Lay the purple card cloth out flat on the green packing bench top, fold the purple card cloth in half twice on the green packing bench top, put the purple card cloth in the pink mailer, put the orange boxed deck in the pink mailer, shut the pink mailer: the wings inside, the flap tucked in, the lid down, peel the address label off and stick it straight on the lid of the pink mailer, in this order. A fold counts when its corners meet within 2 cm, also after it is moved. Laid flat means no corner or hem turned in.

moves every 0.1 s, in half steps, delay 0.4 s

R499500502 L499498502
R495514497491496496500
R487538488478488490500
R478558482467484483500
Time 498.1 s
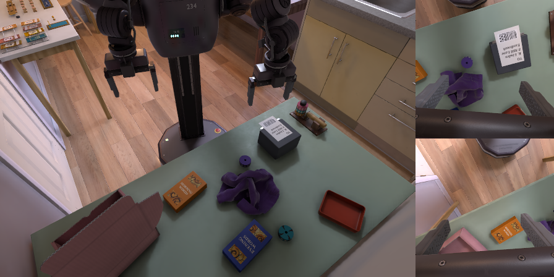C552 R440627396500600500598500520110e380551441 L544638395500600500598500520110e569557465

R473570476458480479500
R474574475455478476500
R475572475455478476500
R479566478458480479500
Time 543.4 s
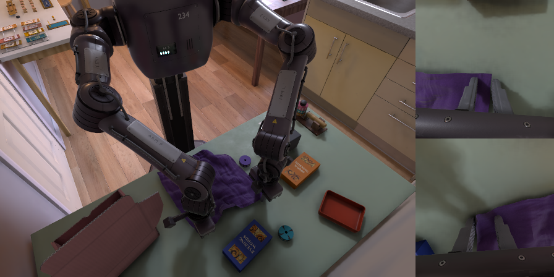C552 R487704317499600503451497587023e433598349 L539704344498600503550503413021e558595402

L499506504500500500495
L501506504
hold
L499506504
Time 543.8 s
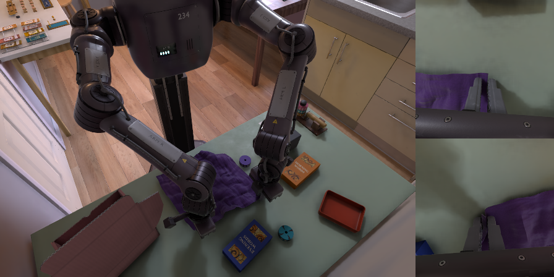C552 R487704317498600503452496588009e434598349 L540704343498600502550503413009e558595402

hold
hold
hold
L499496504
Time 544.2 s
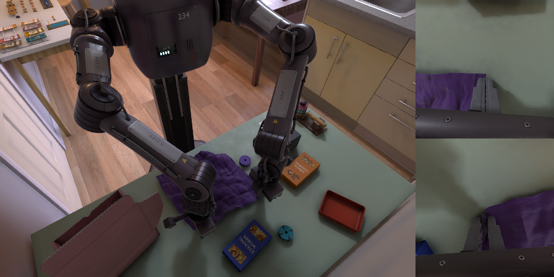C552 R487704317498600503452496588009e433598349 L540704343498600502550503413000e558594403

L499488504502500501535
L500486500
L498488499
hold
L499498502
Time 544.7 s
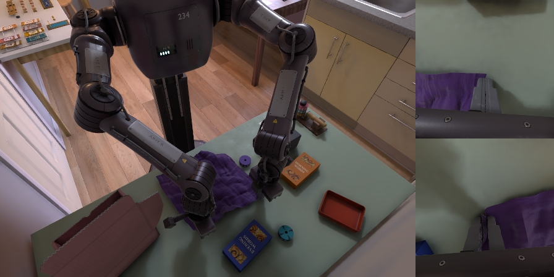C552 R487704317498600503452496588009e433598349 L540704344498600502550503413000e558594403

L500500506499500498500
L502502509497500497500
L500508506
L501514504498500499500
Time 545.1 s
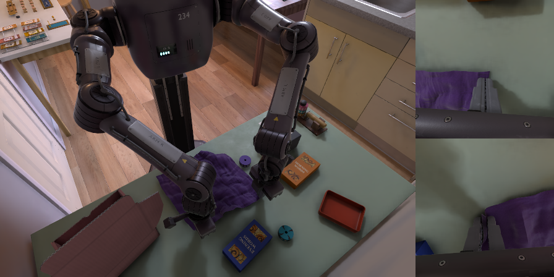C552 R487704317498600503452496588009e433598349 L539702344498600503550503413000e559593403

L499514502
L499512502500500500494
L499508502
L501508502500500500488
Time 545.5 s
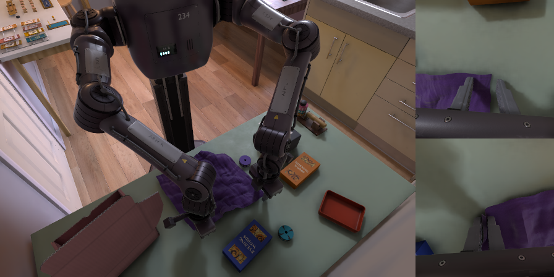C552 R487704317498600503452496588009e433598349 L540703345499600501550501413035e560593404

R499514504
L500508500500500500490
L500508500
L501508502500500500491
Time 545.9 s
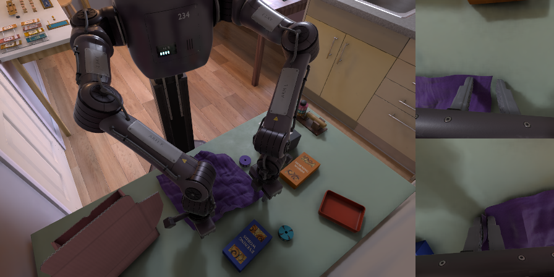C552 R487704317498600503452496588009e433598349 L540704345499600501550501413035e560594404

L501508502500500500491
L502508501499498498495
hold
L502508501500500500500
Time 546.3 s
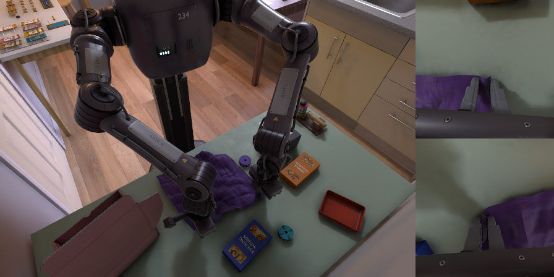C552 R487704317498600503452496588009e434598349 L540704345499600501550501413017e560594404

hold
hold
L499508502
hold
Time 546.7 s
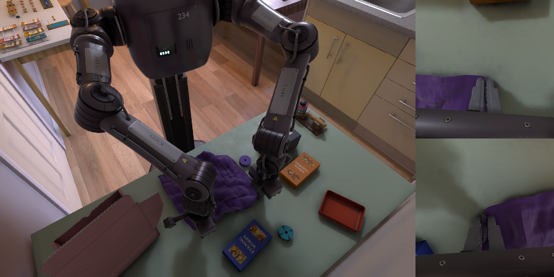C552 R487704317498600503452496588009e434598349 L540704345500600501550501413002e560594404

hold
R497510503 L499504502
R497508503 L499502502
R499506504 L499500502
R499504504 L499498502
R497502503
R497498503 L499494502
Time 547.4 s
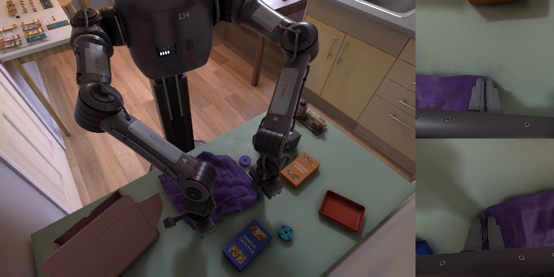C552 R487704317498600503452496587008e433598349 L540704345500600501550501413002e560594404

R497486503 L499480502
R498466501498498499500 L499464502
R499436498498498499495 L500436500e506460502
R499412496500498500500 L500412500500498500500e505450505
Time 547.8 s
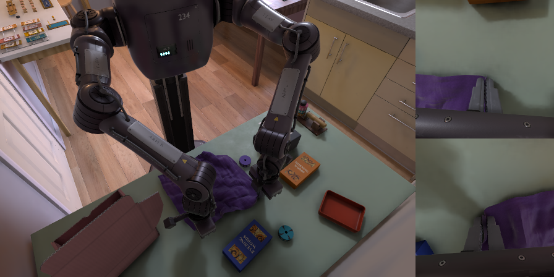C552 R487704317498600503452496587008e433598349 L540704345500600501550501413002e560594404

R500400492500496500500 L501402498500496500500e504448507
R501398488 L501400496
R502398486498498499500 L504398493500498500500
R502400484499498498500e506444508 L503400490
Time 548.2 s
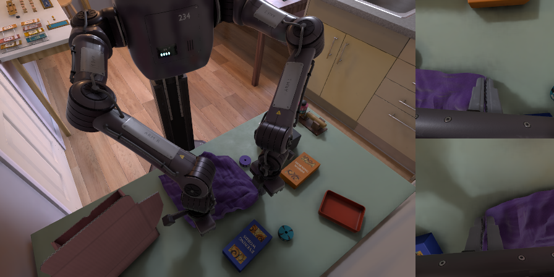C552 R487699316498600503451497587006e430593348 L540698345500600501550501413002e562588405

R501400482500496500500e517438515 L503400490501498498500
R501400482500496500500e526434521 L503398490e479444503
R503400480498498499500e529438524 L504400491500498500500e472436503
R504400478498498499500e534444527 L504400491e464432505
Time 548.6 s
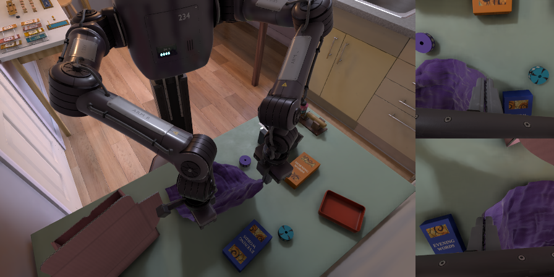C552 R488677314499600502449497586002e427581348 L541676343499600500552501414002e564576409

R504404478498498499500e540454529 L503402490500498500500e460438504
R501410480498498499500e543462532 L503410488e456446503
R500432485500498500500e540474527 L504432493500498500500e463464499
R500456492500498500500e532488519 L501456496e474482495
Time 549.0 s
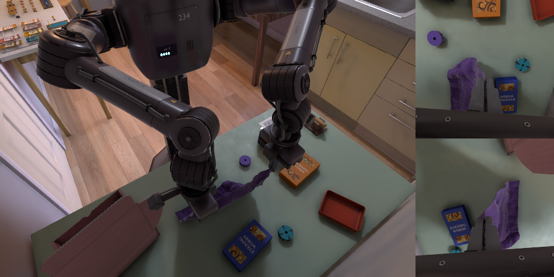C552 R488652308499600501447499585002e430565352 L542651340500600500553500415002e561563411

R501482498 L501480498
R498496499
hold
hold
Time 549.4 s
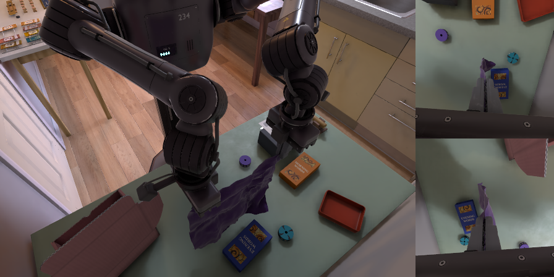C552 R489633303500600501446499584002e436555358 L543632338500600500554500416002e554550413

hold
hold
R496500507 L498498506
hold
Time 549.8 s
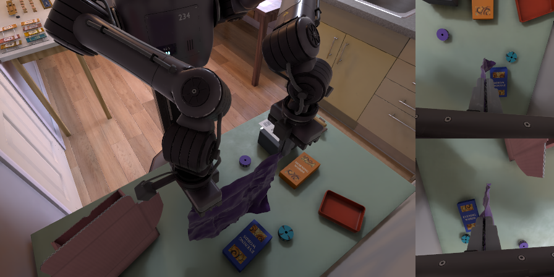C552 R490630302500600501446499584002e438554359 L543629337500600500554500416002e552549413

R497500505
hold
hold
hold
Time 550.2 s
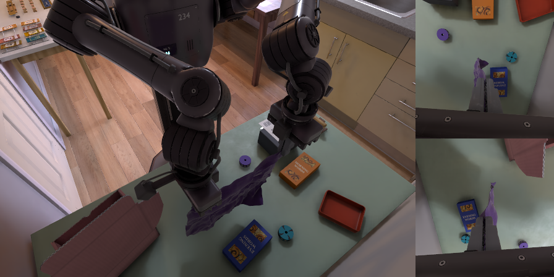C552 R489630303500600500445499584002e437554359 L543629338500600500554500416002e552549413

hold
hold
hold
hold
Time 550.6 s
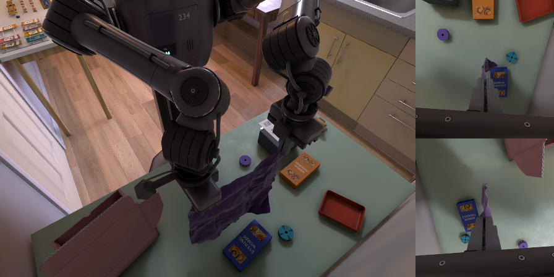C552 R489630303500600500446499584002e437554359 L543629338500600500554500416002e553549413

hold
hold
hold
hold
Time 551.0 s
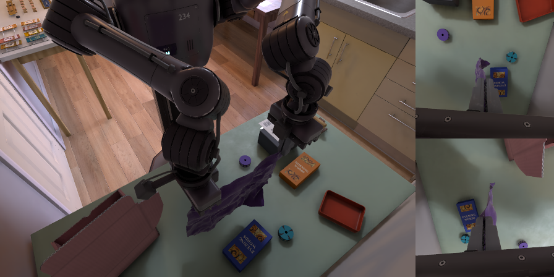C552 R489630303500600500446499584002e437554359 L543629338500600500554500416002e553549413

hold
hold
hold
hold
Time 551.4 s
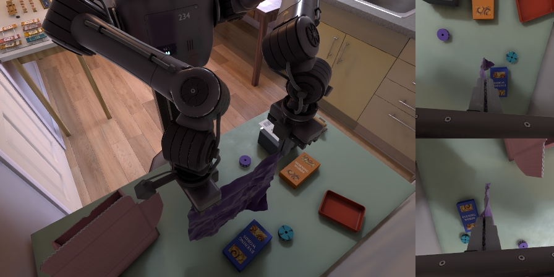C552 R489630303500600500446499584002e437554359 L543629338500600500554500416002e553549413

hold
hold
R498508501 L500508500
R499516498 L502518499499500498500
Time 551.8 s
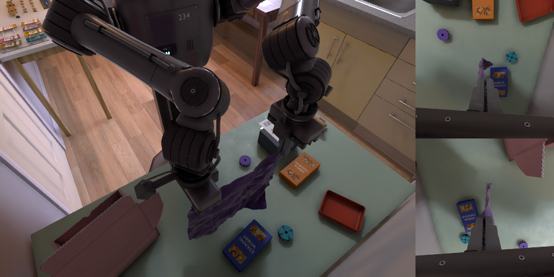C552 R489630303500600500446499584002e437554359 L543629338500600500554500416002e553549413

R499528498498500499500 L504530499
R498536501496500499500 L503540503498500499500
R488540513496500501500 L494542515496500499500
R478538527494500500500 L484538531495498497500
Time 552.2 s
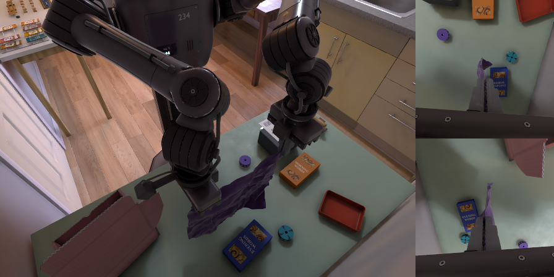C552 R489631303500600500446499584002e437555359 L543630337500600500554500416002e553549413

R467534549490500499500 L470534550493500496500
R459530564488500499500 L461532564491500496500
R455530571487500501500e429494496 L455532571491500494500e528504526
R454536573487500501500e438498498 L455536571491500494500e520504520
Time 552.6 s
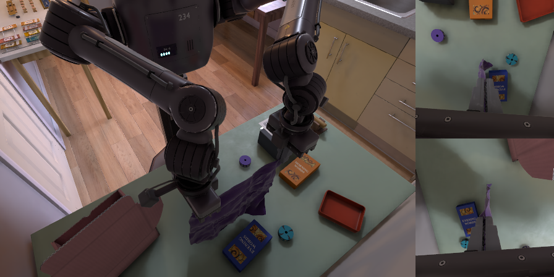C552 R489639303499600498446501584002e434557356 L543638338501600499554498416002e556553413

R455546569488500499500e443508496 L458546568489500493500e518512511
R458554566488500497500 L459554564489500493500e514518502
R459562562487500495500 L461562562489500493500e505522489
R462568560487500493500 L462568560489500493500e497526479
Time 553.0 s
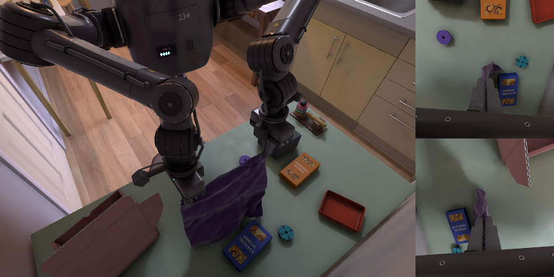C552 R480646315500599489446509584002e416556354 L535646350505600492554491416002e565554419

R462570560487500493500e462552486 L462570558487500493500e490528468
R462570560487500493500e467560485 L464570559487500493500e480534460
R462570558487500493500e470562488 L464570559487500493500e467538450
R464570559487500493500e474568489 L464572559487500493500
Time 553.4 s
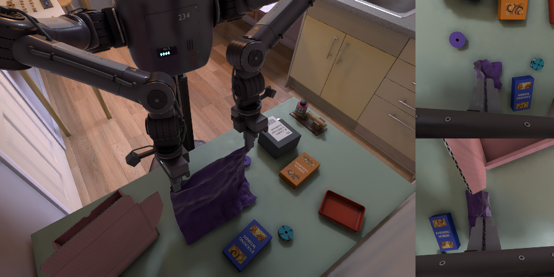C552 R472656328501598481446517583002e403559353 L527656363510598485554482418002e568557421

R465570557487500493500e473572493 L464570559487500493500
R465566555490498491500e459586498 L465566557489500493500
R468560552492498490500e439588513 L468560552491500494500
R469554548496498491500e429580527 L469554548493500494500
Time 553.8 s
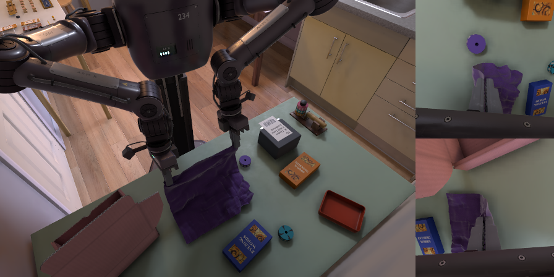C552 R463674342508595470448529580002e395570350 L518674377516595475552470420002e563564412

R472546542500496492500e422564540 L472548542
R478540538503494490500e419544549 L478540538
R484528529504496493500e437528544 L486528529
R491516518503498495530e461514529 L491518520500500500530
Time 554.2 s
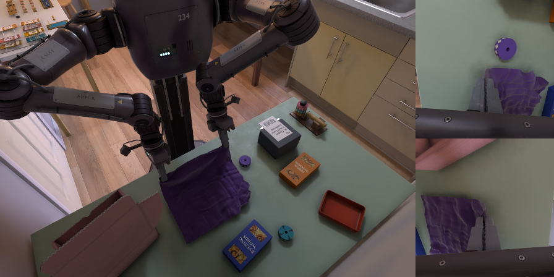C552 R455689354514592463450538577002e386588351 L510689389521592467550461423002e549577399

R498506508
hold
hold
hold
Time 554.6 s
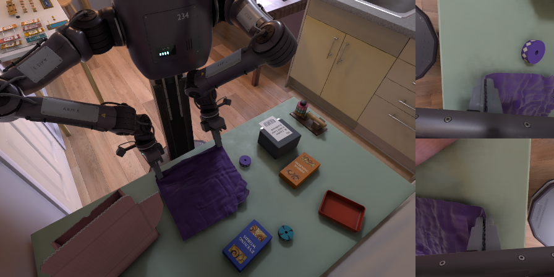C552 R449699362520592465450540577002e370599360 L505698397522591466550459424002e539588393

hold
hold
hold
L501500502
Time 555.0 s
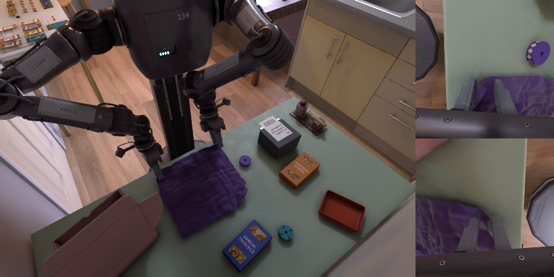C552 R449700363522592466450540577027e368600361 L504700398522591466550459423032e538589393

hold
R504498501 L503500503
R506498500 L504500501
R504498501
L501500502
hold
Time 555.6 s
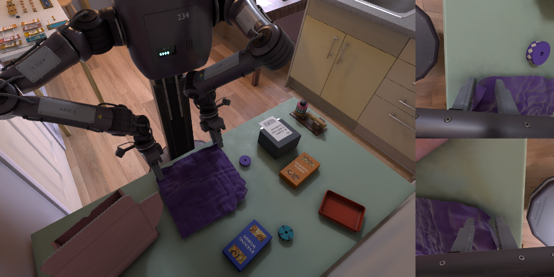C552 R449700363522592466450540577032e368600361 L504700398523591466550459423032e538589393

hold
R501500502502500501500
R503504505511498507500 L497502503509500506500
R504506507523498514500 L495506505519500513500
R507508512533500523500 L493508502530500520500
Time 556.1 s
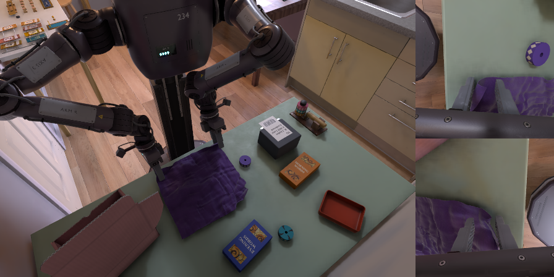C552 R450699363522592466450540577032e369600361 L505700398523591466550459423032e538589393

R504508516539502527500 L489508503537500524500
R495506517533502523500 L486506507533500523500
R484504521523500516500 L484506514528500520500
R475502526513500507500 L483504525518500511500
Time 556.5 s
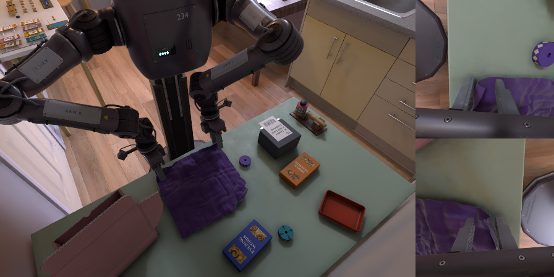C552 R450701363515596478447527580032e373600358 L504701398517596476552470420032e544588395

R470502529 L486502531505500503500e499508498
R468506529 L488504532e491506494
R474510522 L491508529
R484512514 L495510519
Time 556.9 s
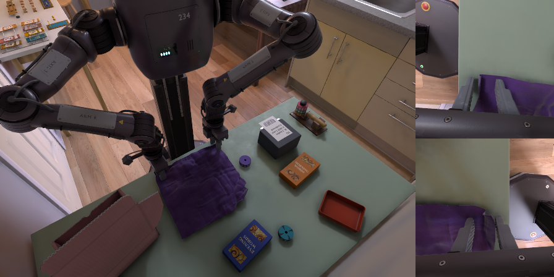C552 R448702367500600500445500584032e384600352 L501703400501600499555499416032e557586402

R492512506 L499512510e508522502
R497510503 Le511520507
R497508503 L501506504
R497498503 L501496504
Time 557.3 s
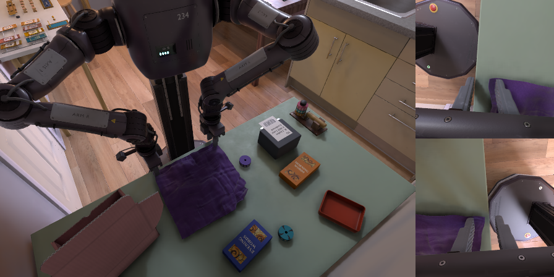C552 R442704372500600501446500584032e379601355 L498704406500600500554500416032e556588401

R497482503 L503482503502500501480e514496510
R503458497 L504458493500498500500e520482511
R509438490e500482500 L507444481500494500500e519462513
R522436471e513466489 L519450451500486500500e519458515
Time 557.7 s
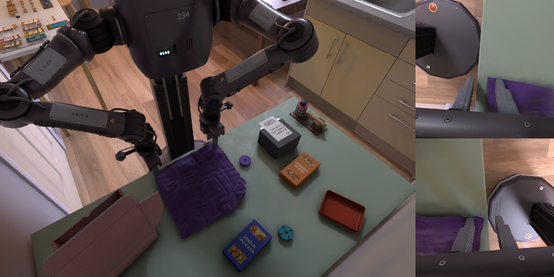C552 R442704372501600500445501584032e377601355 L498704406500600499554499416032e557591402

R532442450e525460484 L531460419500478500500e524466521
R538446440 L536468400500472500500e520472518
R539448438e533462486 L537472396500472500500e506480508
R538448440e535452484 L537474398500472500500e499486502
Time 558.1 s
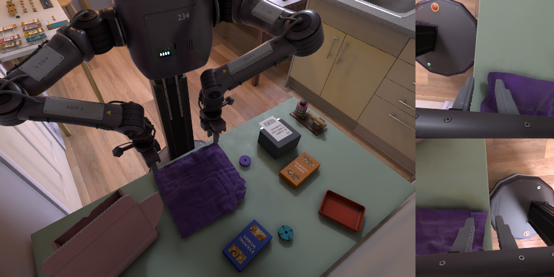C552 R442695371500600500446500584032e376598356 L499695403500600500557500418028e560586404

R535450445e537452487 L534478401500470500500e495492497
R525462459e529460491 L530492407498466499500e485506488
R517474473e522474495 L527504412498464499500e478516480
R509488488 L524514417498464499500e471522476
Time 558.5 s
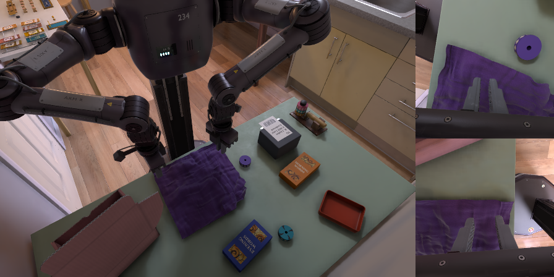C552 R451682357500600501446499584032e382589352 L507688380500600500573500432012e564580407

L520520423498464499500
L515516444498472499500
L509510467500482500500
R499498504 L506504485
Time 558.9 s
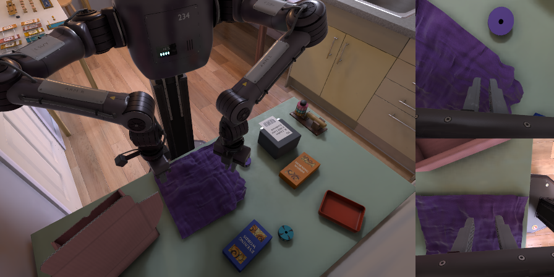C552 R456675348500600501446499584032e387580351 L514687359500600500588500453012e561580405

L502500499498498499500
hold
hold
hold
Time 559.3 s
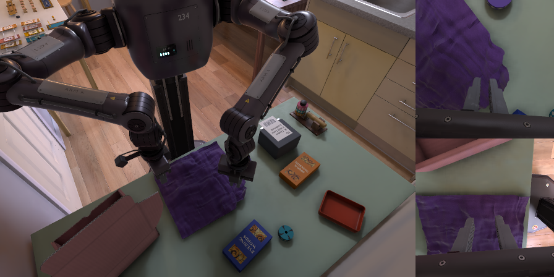C552 R456675348500600501445500584032e388580351 L517691348500600501596500470012e556585401

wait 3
L499498502
hold
hold
L501498502
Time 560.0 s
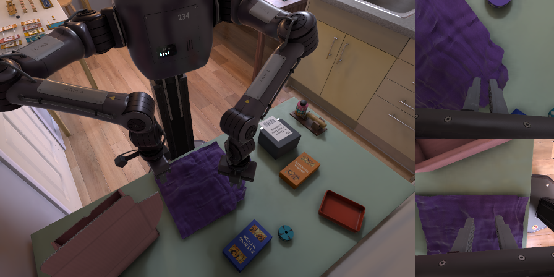C552 R456675348500600501446500584032e387580351 L517691348501600500596499471012e555585401

L501506502
L501522502500498500500
L503538503500496500500
L504548501499496502500
L511542499499496502500
L521526497
L532510498
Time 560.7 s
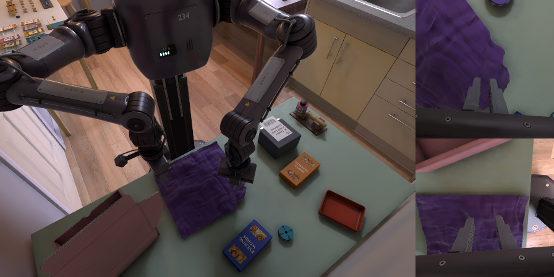C552 R456675348500600501445500584032e387580351 L517694348501600500596499472012e555587400

L534502495
L533502494e501498498
L532504496
L526506496
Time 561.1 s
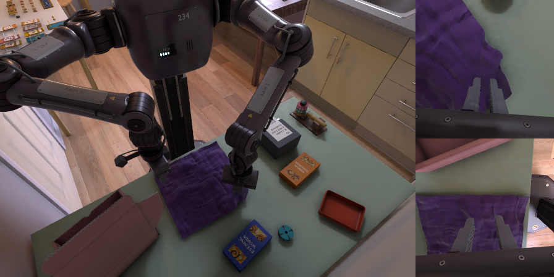C552 R456675348500600501445500584032e387580351 L521702347500600500597500474012e554593400

L515508500
L508506500
L512502501
L518502503
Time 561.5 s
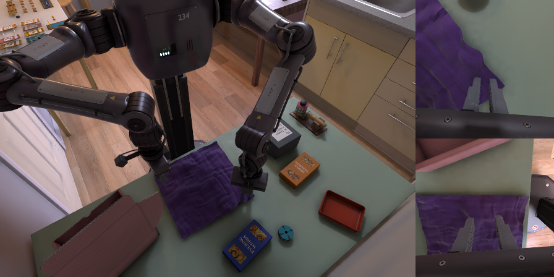C552 R456675348500600501445500584032e387580351 L528703345500600500597500474012e556592401

L524502502
L526502503
L528502503
L528502503
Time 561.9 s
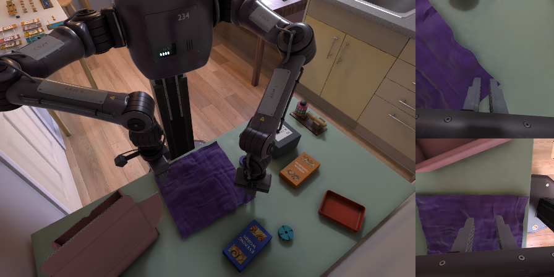C552 R456675348500600500446500584032e387580351 L530704345500600500597500474012e557593402

L522502502
L514492504
L507476504
L503460503500510500523
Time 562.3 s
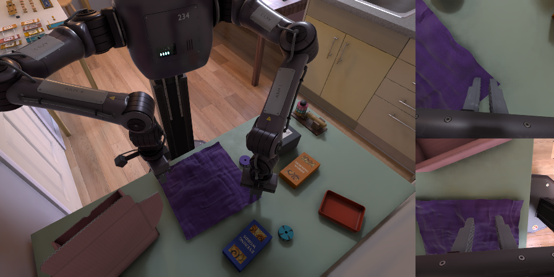C552 R456675348500600501446500584032e387580351 L535704344500600500597500474012e558593403

L505450503500530500500e502458501
L511446505501554498500e507458506
L515446506501574498500e506464508
L515456506500576500500e506474508
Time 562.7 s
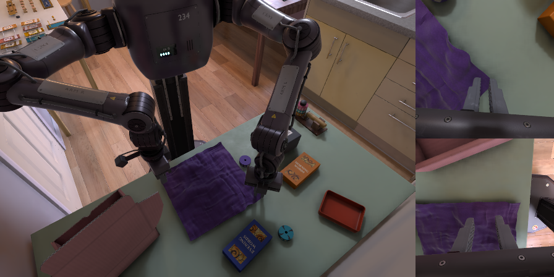C552 R456675348500600501445499584032e387580351 L538702344500600500597500474012e560591404

L514464504500564500500e508484508
L509478504500544500500
L505490503500520500500
L499496502
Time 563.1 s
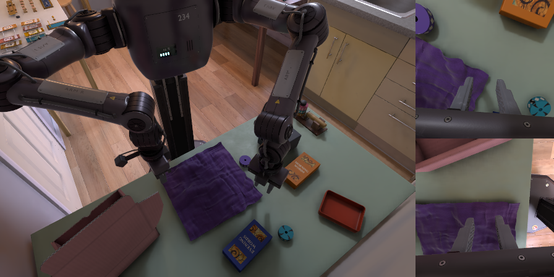C552 R456675348500600501445499584032e387580351 L540691345501600500579499439035e562582406

hold
L499498502
hold
R501498502500498500503
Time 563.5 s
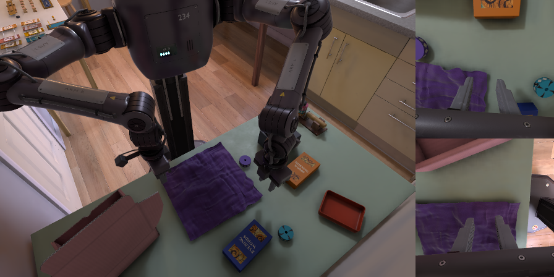C552 R456675348500600501446500584032e387580351 L542686345500600500554500416035e564579408

R507498504500484500500
R514496504500466500500
R524494504498442499500
R533492507498420499500
R536492503500410500500e544480491
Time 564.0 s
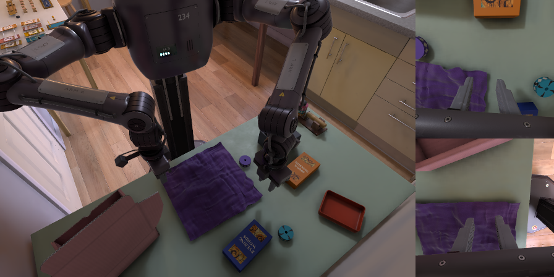C552 R456675348500600501444499583032e387580351 L542686345500600500554500416035e564579408

R537492499500406500500e543476493
R536492495500406500500e541480494
R535494493500406500500e545486495
R533496486500406500500e542484497
